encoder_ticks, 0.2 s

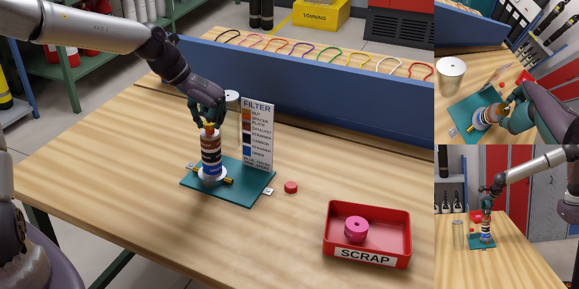R joints -57 53 -55 88 9 44 69, 601 108 178, -1 1 -100, 58 -81 -1, 12, tips 16 27 124, 15 64 125, 7 45 63, -10 43 56, -22 41 51. Torso joints 710. Base. Camera -23 -532 762, 58 57 -59, 68 -73 -5
1401,2649,1423,3046,2147,2549,2833,12,16,27,124,15,64,125,7,45,63,-10,43,56,-22,41,51,710,0,0,2048

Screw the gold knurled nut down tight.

1462,2784,1371,2813,2230,2944,3191,0,18,47,119,19,46,119,7,45,63,-10,43,55,-21,41,51,711,0,0,2048
